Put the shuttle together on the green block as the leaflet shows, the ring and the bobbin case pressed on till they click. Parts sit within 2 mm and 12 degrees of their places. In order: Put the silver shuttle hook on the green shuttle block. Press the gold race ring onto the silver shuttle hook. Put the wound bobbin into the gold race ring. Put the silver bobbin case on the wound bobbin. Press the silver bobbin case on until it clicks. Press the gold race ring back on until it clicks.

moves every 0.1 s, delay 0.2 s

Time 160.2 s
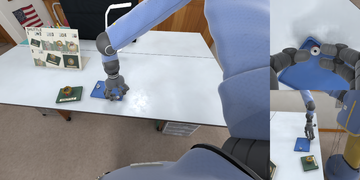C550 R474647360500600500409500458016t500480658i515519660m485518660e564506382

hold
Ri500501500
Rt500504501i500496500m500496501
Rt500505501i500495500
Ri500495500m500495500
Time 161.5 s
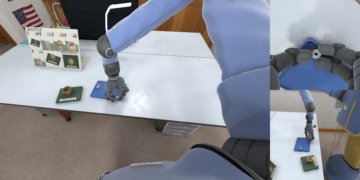C550 R474648360500600500409500459008t500484658i515514660m485514660e564507383

hold
R499498499
R499495499t500503499
R499484499i500496498e504488496
R499471499501500501500e508479492
R497454498504499503500m500497499e515470487
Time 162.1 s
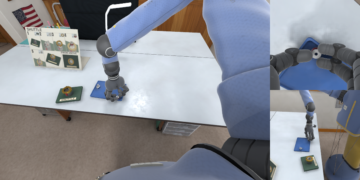C550 R474646360500600500409500459008t500484658i515514660m485514660e564504382

R493443498508498506500e520464483
R484441499514498511500e518463481
R472448499519497515500t500504498
R455468501521496518500i500495498
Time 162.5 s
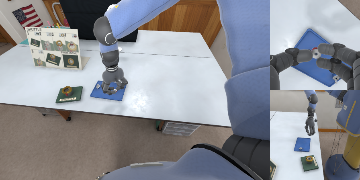C550 R470625361491599512410496457007t500484658i515514660m485513660e570489375

R443490503521495519500e473507506
R435502504520494520500e463519512
R434502503516494518500e461524512
R435500504505495507500e462519509
